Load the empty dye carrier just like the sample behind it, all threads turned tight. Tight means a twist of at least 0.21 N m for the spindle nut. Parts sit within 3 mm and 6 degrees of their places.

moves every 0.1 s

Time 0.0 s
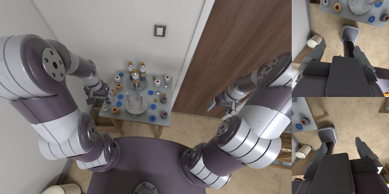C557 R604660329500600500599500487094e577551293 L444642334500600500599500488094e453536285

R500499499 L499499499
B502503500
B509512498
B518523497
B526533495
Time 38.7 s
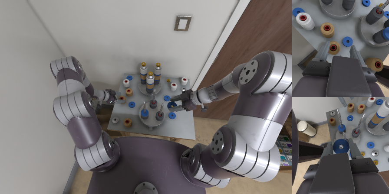C557 R533647333432572515521500598053e563548290 L457691371561571535550499414068e429583333

R471485517500500501500 L486503511501494500500
R477493512 L492501506
R484498507 L496500503
R490499504 L499499501500499501500
R495499502 L500499499
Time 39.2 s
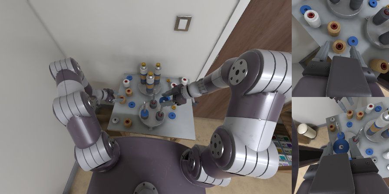C557 R523644338431571515521500598053e557547291 L453692374559571538554500416068e427585332

R498499500 L501499499500500500500
hold
hold
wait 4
R502500499 L501499499
L502499499
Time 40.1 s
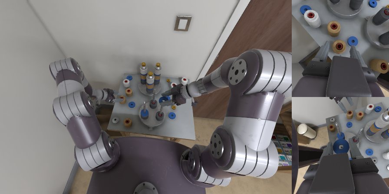C557 R523645338431571515521500598053e557547291 L453692374560571538554500416068e427585333

hold
hold
hold
R499504498 L502507500500500500503
R498510498 L505516502
R499512499 L507524503
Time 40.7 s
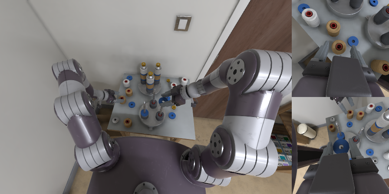C557 R523647338431571515521500598053e557548293 L455695374560571538554500416071e427588334

R501511500 L506526503
R501512499 L505522502
R500514498 L503516500
R500519498 L502510499
R501525499 L501505499
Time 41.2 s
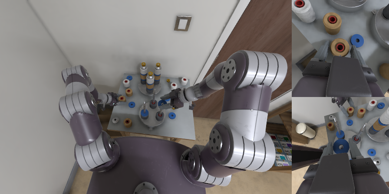C557 R523655338431571514521500598053e558553298 L457706375560571538554500416071e428598337

R501533499
R500540499
R500544499
R501543499501501500500
R501538498
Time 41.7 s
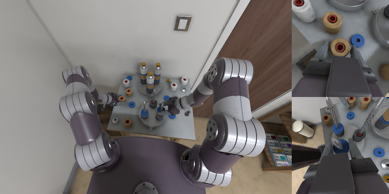C557 R523676338430570514521501598052e561569311 L457706375559571538554500416071e428599337

R501532498
R501524499
R501517499
R501510499
R500506499
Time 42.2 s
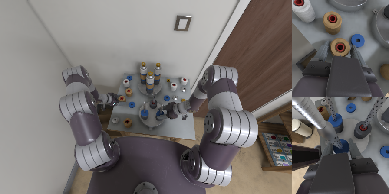C557 R523689338431571515521500598052e562580317 L457706375559571538554500416071e428599337

hold
hold
hold
R501499499500500500516 L500499499500500500481
hold
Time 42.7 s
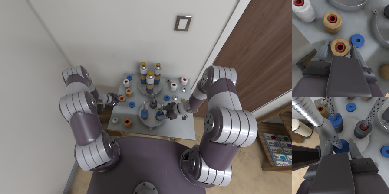C557 R523689338431571515521500598060e562581317 L457706375560571538554500416059e428599337

hold
L501499499
R501499499 L501496499500500500493
R503498498 L501489499500500500504
R508495499 L503479498
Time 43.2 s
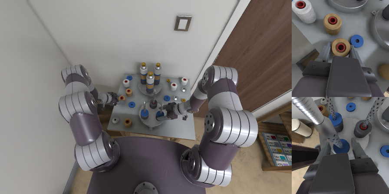C557 R524689337431571515521500598068e562580317 L457704375559571538554500416058e428597337

R514492500e509495493 L505468497e503487499
R519492506 L509459495
R522493516500499500500 L513451492500499500500
R523497528500497500500 L518447491
R521502537500495500500 L522448489500499500500
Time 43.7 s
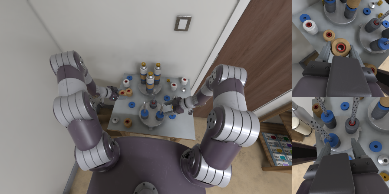C557 R534686347430570513518500598068e568580317 L463681372558571540556500417058e434576331

R517506542500493500500 L525450488
R515508544500491499500 L527452486500500499500
R513510545500491499500 L530454484500500499500
R511511545500491500500 L532456482500499499500
R510512540501492500500 L535459481500499499500
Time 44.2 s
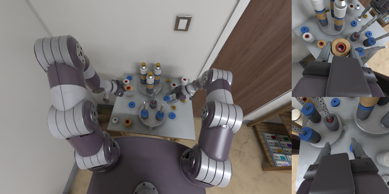C557 R541691371429570500501501600068e571595327 L478657364557571541558500419058e447554315

R509511534501494500500 L538462480500499499500
R508508526501496500500 L541466478
R506506518501498500500 L542470477500499499500
R503504511501499500500 L545474476
R501502506 L547479474
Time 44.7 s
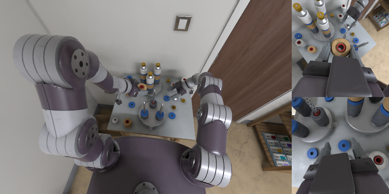C557 R545695382429571496495501600068e572610332 L499641352556571543560501420058e459541294

R500500503 L548485474500499499500
L549491474
L546496474
L540500477e513501495
L530503482499500499500e513501501
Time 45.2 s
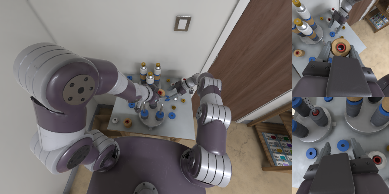C557 R545695382429570496495500600068e572612333 L522639340556571543561500421058e466540284

L521504487e511501503
L514503491e509501503
L508501495
L503500497
hold
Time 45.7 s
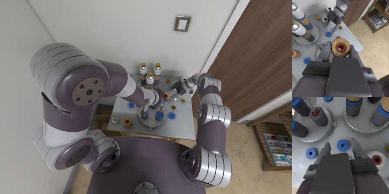C557 R545696382429570497495500600068e572612332 L527640337556571543561500421058e470541284

hold
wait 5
R498498499
L498500499
hold
hold
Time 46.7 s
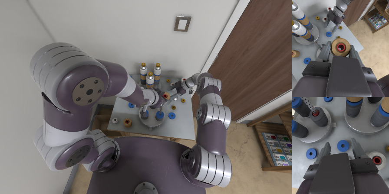C557 R545695382429570497495500600068e572612332 L527641337556571543561500421058e470541284

L500499498
R499500500 L500500498
R497507500 L498509498
R495516500 L496518499
R494523500 L497518499
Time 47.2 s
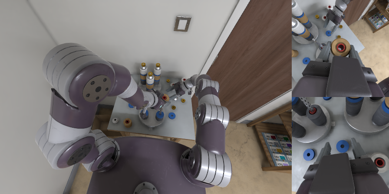C557 R543700383429570496495500600068e571615333 L526646337556571543561500421058e472543287

R495525500 L498514499
R496522500 L499514498
R497516500 L499518498
R498509499 L500524499
R499505499 L500532499
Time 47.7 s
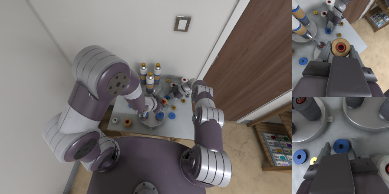C557 R542709383429570496495500600068e570626333 L526656337556571543561500421058e478548294

L499542499
L499550498
L499548498
L499540498
L499530498
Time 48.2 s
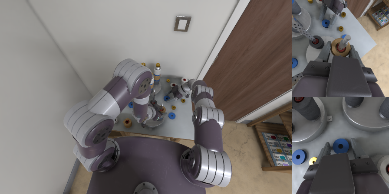C557 R542710383429570497495500600068e570627332 L526680337556571543561500421058e491568308

L499522498
L499514499
L499507499
hold
L499502498
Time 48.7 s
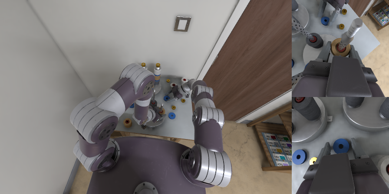C557 R542710383429570497495500600068e570627332 L526685337556570544561500421058e494575312

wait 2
L499499499500500500500
hold
L500499500
hold
R499499499500500499475 L500499499500500500513
hold
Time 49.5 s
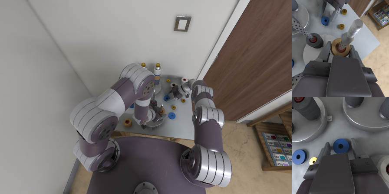C557 R542710383429571497495500600060e570626332 L526685337556570544561500421067e494575312

hold
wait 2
L498498498
R499496499 L498494498
R499490499 L498486498
R499481499 L498477498
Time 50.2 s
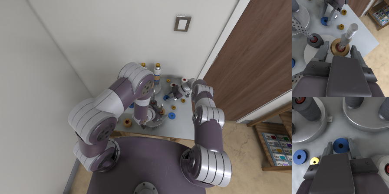C557 R542708383430571497495500600051e570624332 L526682336556570544561500421071e492572310

R499470497 L498468498
R498460495 L498459498
R496452492 L497452497
R495445490 L495447499
R493444489 L491447504
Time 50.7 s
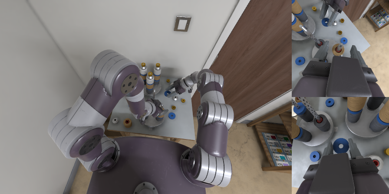C557 R541687380430571497496500600051e569601331 L525660336556570544561500421071e481552297

R491444487 L484452512
R488446485 L475462523
R485447484 L467474532500501501500
R481449483 L463486537500504501500
R476453482 L462496538500506500500
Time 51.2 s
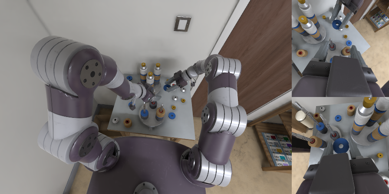C557 R534659373430571497496500600051e564575323 L512643349557571541559500419071e466542293

R469458480 L461503538500508500500
R464466479 L461509536500509501500
R464478482 L463517533501510501500
R469488486500499501500 L465525531501511500500
R477496491 L468532528500511500500
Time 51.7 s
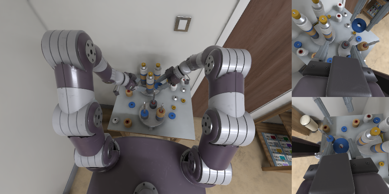C557 R517645364430571497495500600051e555561313 L494649367564571530543500410071e456550314

R484499495 L471536525500511500500
R490499496 L472540523500512500500
R495499497 L473541521501512501500
L474542521501511501500
L474542521501510500500
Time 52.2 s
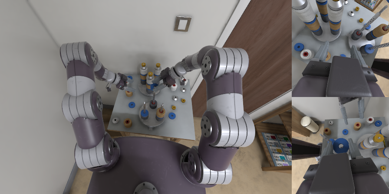C557 R512645362429571497495500600051e552560311 L479670380569571515522500402071e445571334

L474542520500510500500
L475540519500509501500
L479534517501507501500
L484527513501505501500
L489519509
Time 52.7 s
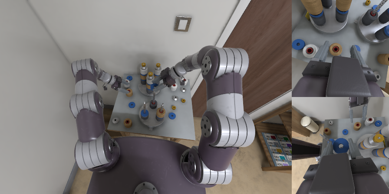C557 R512645362429571497495500600051e553560311 L468689390571571504506500400071e437596343

L493513505500501500500
L496507503
L498503501
hold
hold
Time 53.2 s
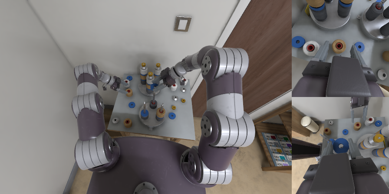C557 R512645362429571496495500600051e552560311 L465693392571571504505500400071e436601344

hold
hold
hold
R502499498 L502499499
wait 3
R501504498 L504507500
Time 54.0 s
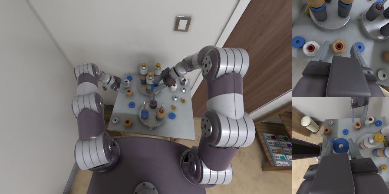C557 R513645362429571496495500600051e553560311 L465693392571571504505500400071e436601344

R502509497 L507516500
R502512498 L508523500
R501512499 L508525500
R500512499 L507522499
R500514498 L504515499
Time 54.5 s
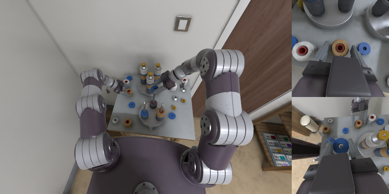C557 R513651362429571496495500600051e553563314 L469704393571571503505499400071e438612346

R501519498 L502509499
R501525498 L501505499
R501533499
R501540499
R500543498
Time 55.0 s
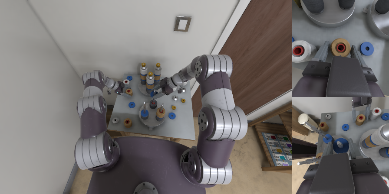C557 R513667362429571496495500600051e553573320 L469707393571571504505500400071e438614346

R500543498
R501539498
R501533498
R500524498
R500517498
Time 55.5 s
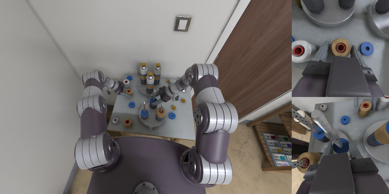C557 R513686361429571497495500600051e553587326 L469707393571571504506500400071e438614346

R500510498
R500506498
hold
hold
hold
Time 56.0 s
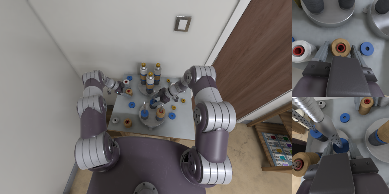C557 R513690361430571497495500600051e553590327 L469707393571571504506500400071e438614346

R500499498500500501517 L501499499500501500481
hold
R501499499500500500500
hold
R502498500 L500495498501500500493
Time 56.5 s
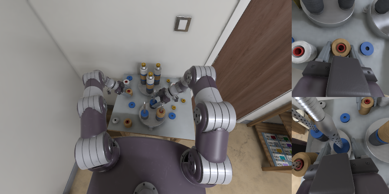C557 R513690361429571497495500600068e553590328 L469707393571571503505499400058e438615346

R504498499 L501489498501500500504
R509499499 L503479497
R515499499 L506469496
R523499498 L510460493
R531499495500501500500 L515453490499500500500
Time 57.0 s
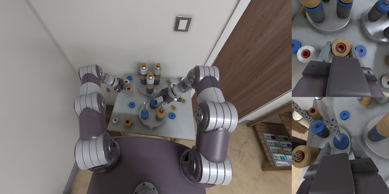C557 R519689361429571497495500600068e558590327 L472695391571571504505501400058e440601345

R537500490500505500500 L520450487
R541501484500510500500 L523449485
R541503477500514500500 L526451483
R538505472500516500500 L527453481
R532506472500515500500 L529456480
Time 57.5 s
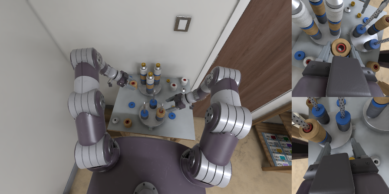C557 R540691352430570510514500599068e573587321 L483670384570571504506500400058e447576337

R526507475500512500500 L531457480
R520508481500508499500 L532459479
R515506487499505499500 L533461478
R510504492499503500500 L535463476
R506502495500502500500 L538466475
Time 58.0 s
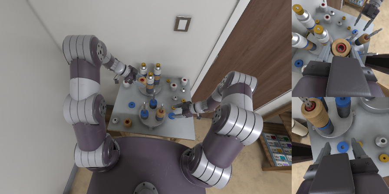C557 R550695344432570520529500596068e582588316 L500650372570571504506500400058e457557324

L537472475
L533481477
R499500499 L526488482
L519494487
L512498491
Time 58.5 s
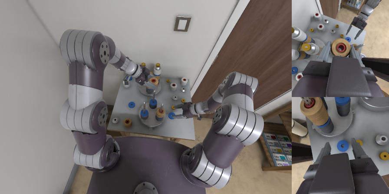C557 R551695343432571521530500596068e582588315 L515641362570571504505500400058e465549314

L507499494
hold
L500499498
hold
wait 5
R499499500 L498499499
